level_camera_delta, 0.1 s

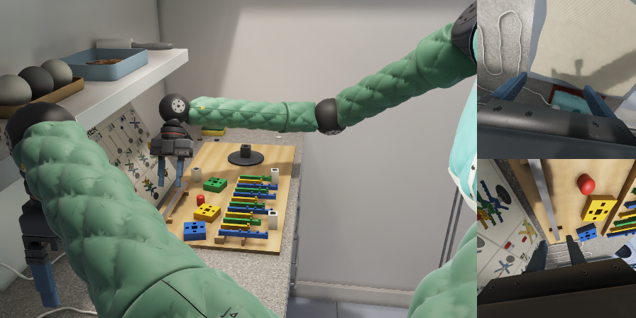R -201 538 1085, -7 87 -49, 99 -1 -15, 38. L -251 398 522, 0 100 0, -14 0 -99, 110. Base. Camera 642, -1 40 92, 100 2 0

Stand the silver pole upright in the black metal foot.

R498512501500502501500 L500500500 B500500500
